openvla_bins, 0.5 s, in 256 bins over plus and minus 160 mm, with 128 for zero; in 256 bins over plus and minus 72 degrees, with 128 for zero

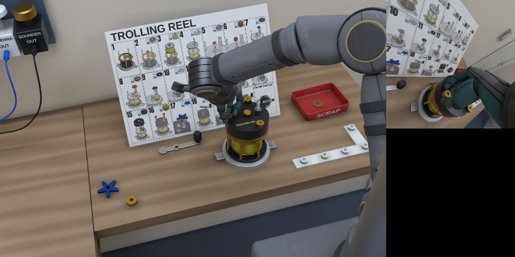R 82 -33 1015, 5 70 71, 57 -60 56, 17, tips 11 23 105, 20 53 105, 4 53 105. Base. Camera 1658, -6 -71 -70

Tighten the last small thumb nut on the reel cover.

129 130 128 122 56 56 71 129 127 128 128 129 128 128 128 128 128 128 128
